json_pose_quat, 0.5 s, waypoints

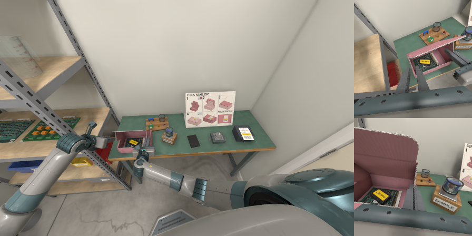R 655 26 918, 91 -23 -34, -25 -97 0, 2. L 645 238 1023, 57 -21 -79, -46 -89 -9, 20. Base. Head -18 46. Camera 131 -22 1636, 66 -21 -72, -31 -95 0
{"right": {"position": [0.655, 0.026, 0.918], "rotation": [0.070, 0.812, -0.103, 0.570], "gripper": 0.002}, "left": {"position": [0.645, 0.238, 1.023], "rotation": [0.034, 0.916, -0.237, 0.322], "gripper": 0.020}, "base": [0.000, 0.000, 0.000], "head": [-0.313, 0.804]}

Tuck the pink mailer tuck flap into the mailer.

{"right": {"position": [0.655, 0.026, 0.917], "rotation": [0.067, 0.814, -0.104, 0.567], "gripper": 0.000}, "left": {"position": [0.634, 0.223, 1.095], "rotation": [0.022, 0.831, -0.471, 0.296], "gripper": 0.030}}
